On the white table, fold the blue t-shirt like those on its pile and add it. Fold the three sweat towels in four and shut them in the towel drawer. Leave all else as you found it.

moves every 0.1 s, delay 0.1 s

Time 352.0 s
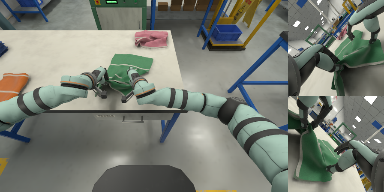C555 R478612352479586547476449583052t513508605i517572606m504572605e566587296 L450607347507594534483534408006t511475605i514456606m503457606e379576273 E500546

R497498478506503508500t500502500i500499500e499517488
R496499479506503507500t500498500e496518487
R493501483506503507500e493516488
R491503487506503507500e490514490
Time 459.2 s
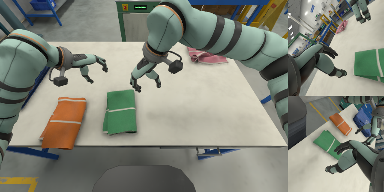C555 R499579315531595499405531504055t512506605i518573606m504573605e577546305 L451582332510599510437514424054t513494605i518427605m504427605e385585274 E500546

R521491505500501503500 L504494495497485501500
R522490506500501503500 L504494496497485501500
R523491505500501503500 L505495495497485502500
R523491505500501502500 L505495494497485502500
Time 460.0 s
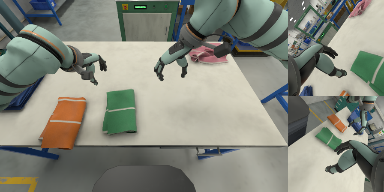C556 R518571321522598498403522506055t512506605i518573606m504573605e595545296 L454579328503600504478504402054t513494605i518427605m504427605e384569284 E500546

R519493504501501502500 L503497495498488501500
R515494503500501502500 L503497496498491501500
R510496502 L503498497498493501500
R505497500 L501499498499496500500
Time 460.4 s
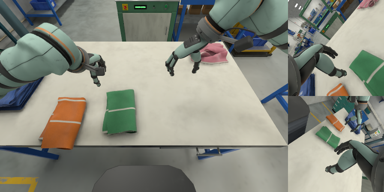C555 R526569323518598499402518508055t512506605i518573606m504573605e601545291 L456579327500600501497501400054t513494605i518427605m504427605e386560288 E500546

R501498499500500500500
hold
L500498499
hold
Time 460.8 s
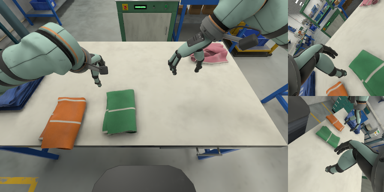C556 R528568324518598498402518508055t512506605i518573606m504573605e602544290 L456579326500600500500500400054t513494605i518427605m504427605e386558289 E500546

hold
hold
R497498498500498502500
R494497497501495505500e500502500
R490497496502491509500e501502499
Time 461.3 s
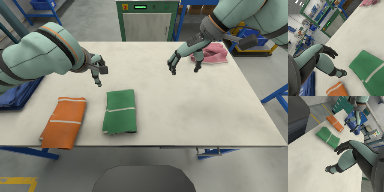C555 R527568323516599499401516506055t512506605i518573606m504573605e602545291 L456579326500600500500500400054t513494605i518427605m504427605e386558289 E500546

R486495495503488513500e502505498
R482492493505486517500e502506498
R478489492506485521500e502507498
R475484493507486525500e503509497
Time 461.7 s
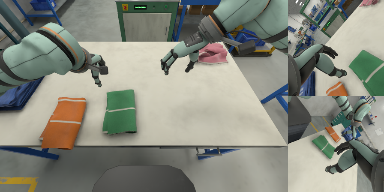C555 R519566321493600506401494487055t512506605i518573606m504573605e603546290 L456579326500600500500500400054t513494605i518427605m504427605e386558289 E500546

R473477494509487529500e504509496
R474471496511490533500e505510495
R477465500512496536500e506512494
R482459507512502538500e506513493
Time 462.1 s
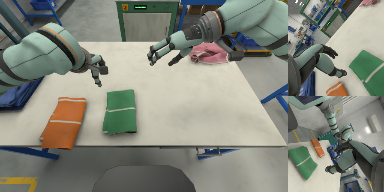C555 R506555320449584515417455467055t512506605i518573606m504573605e605549288 L456579326500600500500500400054t513494605i518427605m504427605e386558289 E500546

R490456516511509538500e505514493
R499456526509518536500e505514493
R508462535504526531500e505514493
R517471542498531526500e504513494
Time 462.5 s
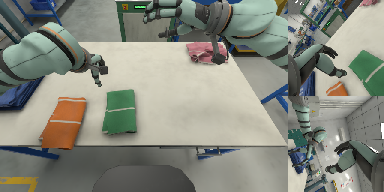C555 R502535330419544539444422471055t512506605i518573606m504573605e608553284 L456579326500600500500500400054t513494605i518427605m504427605e386558289 E500546

R523484544490533520500
R525497542481532515500e500509498
R523507535474529512500e498506501
R518519526467526509500e496503504
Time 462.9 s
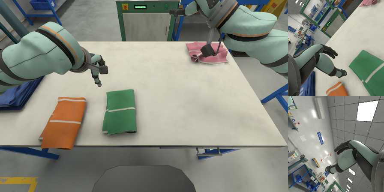C555 R512530350434535567463408512055t512506605i518573606m504573605e610556282 L456579326500600500500500400054t513494605i518427605m504427605e386558289 E500546

R513527515464522508500e494501506
R510532504463519506500e494498507
R508536494463518502500e493496508
R508538486465516498500e493495508
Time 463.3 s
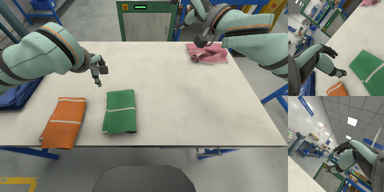C556 R518544356450564558485427567055t512506605i518573606m504573605e608557284 L456579326500600500500500400054t513494605i518427605m504427605e386558289 E500546

R508535479468514495500e493494508
R509532475471512491500e493494508
R510528473475510488500e493494508
R511523472479508487500e493494507
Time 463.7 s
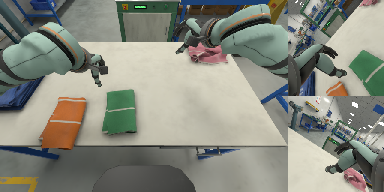C555 R523561346466589531497466594055t512506605i518573606m504573605e606555287 L456579326500600500500500400054t513494605i518427605m504427605e386558289 E500546

R512518473482505487500e494495506
R512512475485503487500e494495506
R511508479488502487500e494496506
R509505483491501489500e494496505
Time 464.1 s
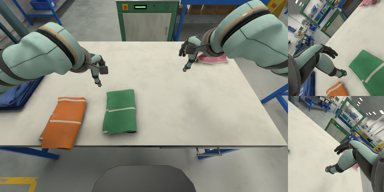C556 R529569334486599509500491600055t512506605i518573606m504573605e604553288 L456579326500600500500500400054t513494605i518427605m504427605e386558289 E500546

R507503486494501491500e496497504
R506501489496500493500e497499503
R504499493497500495500e497500503
R502499496
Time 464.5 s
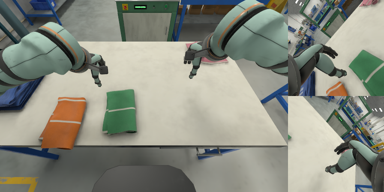C555 R533571329498600501500499600055t512506605i518573606m504573605e603552290 L456579326500600500500500400054t513494605i518427605m504427605e386558289 E500546

hold
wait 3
R499498499
hold
hold
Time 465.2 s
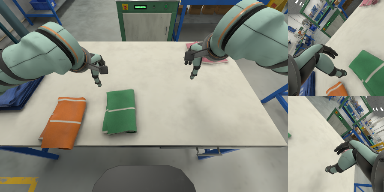C556 R533571328500600500500500600055t512506605i518573606m504573605e602551290 L456579326500600500500500400054t513494605i518427605m504427605e386558289 E500546

hold
B500496500
B501488500
B501478500
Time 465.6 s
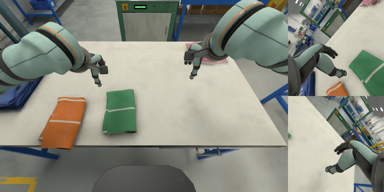C556 R533571328500600500500500600055t512506605i518573606m504573605e603551290 L456579326501600500500500400054t513494605i518427605m504427605e387558289 E500546

B501468500
B501460499
B501452499
B501445499
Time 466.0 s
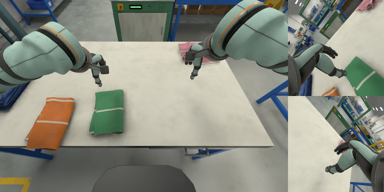C556 R533571328500600500500500600055t512506605i518573606m504573605e601551290 L457579326500600500500500400054t513494605i518427605m504427605e384558289 E500546

B502440500
B502437500
B502435499
B502434499
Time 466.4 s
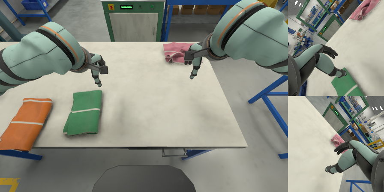C556 R533571328500600500500500600055t512506605i518573606m504573605e599551290 L456579326500600500500500400054t513494605i518427605m504427605e383558289 E500546

B502434499
B501437499
B501441499
B502447499
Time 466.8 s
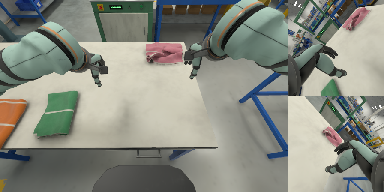C556 R533571328499600500500500600055t512506605i518573606m504573605e598551290 L456578326500600500500500400054t513494605i518427605m504427605e382558289 E500546

B502454500
R496499500500500499500 B501462500
R496498499 B501470500
B501480500
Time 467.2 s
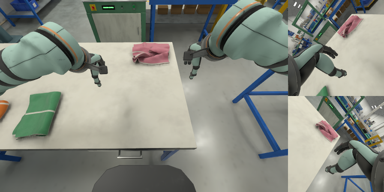C556 R532571328500600500500500600055t512506605i518573606m504573605e599551290 L455578326500600500500500400054t513494605i518427605m504427605e383558288 E500546

B500490500
hold
hold
hold
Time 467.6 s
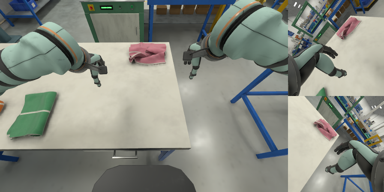C556 R532571328500600500500500600055t512506605i518573606m504573605e601551291 L456579326500600500500500400054t513494605i518427605m504427605e385558289 E500546

hold
L502498499
hold
hold
